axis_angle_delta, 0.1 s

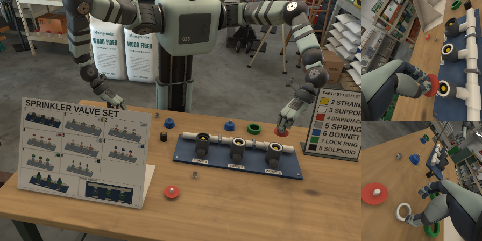R 223 -372 70, -1 0 -100, 62 78 0, 54, tips 12 6 105, 20 73 105, 5 72 106, -8 34 56. L 615 155 165, 0 -1 -100, -35 94 -1, 3, tips 13 -31 104, 20 -47 106, 4 -46 104, -9 -36 47. Base. Camera 1171 -449 707, -76 30 -58, 33 94 4

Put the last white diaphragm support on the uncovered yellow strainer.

right position: 0.0 -0.3 -1.0; gripper: 5.4; thumb: 0.0 0.0 0.0; index: 0.0 0.0 0.0; middle: 0.0 0.0 0.0; ring: 0.0 0.0 -0.1
left position: 0.0 0.0 0.0; gripper: 0.0; thumb: 0.3 -1.3 -0.5; index: -0.2 0.9 -0.4; middle: 0.0 0.4 -0.2; ring: 0.0 0.0 0.0
base: 0.0 0.0 0.0
